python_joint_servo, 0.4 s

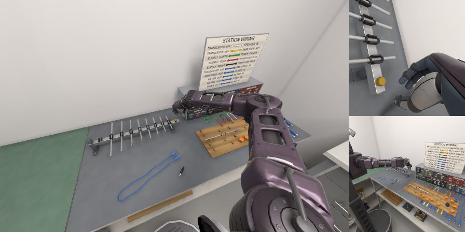R joints 87 60 -101 88 64 -40 10, 593 -323 984, 14 -28 -95, 90 44 0, 19, tips 13 24 105, 20 55 106, 5 55 106, -8 34 55, -18 32 50. Torso joints 728. Base. Head -28 42. Camera 127 -43 1455, 65 -35 -67, -47 -88 0
arm.servo_j([1.514, 1.054, -1.767, 1.533, 1.120, -0.705, 0.168])
arm.gripper.move(0.019)
arm.move_thumb(0.013, 0.024, 0.105)
arm.move_index(0.020, 0.055, 0.106)
arm.move_middle(0.005, 0.055, 0.106)
arm.move_ring(-0.008, 0.034, 0.055)
arm.move_little(-0.018, 0.032, 0.050)
torso.move(0.728)
base.move(0.000, 0.000, 0.000)
head.move(-0.490, 0.734)

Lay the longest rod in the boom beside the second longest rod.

arm.servo_j([1.514, 1.051, -1.767, 1.532, 1.118, -0.707, 0.171])
base.move(-0.044, -0.008, -0.212)
head.move(-0.487, 0.734)
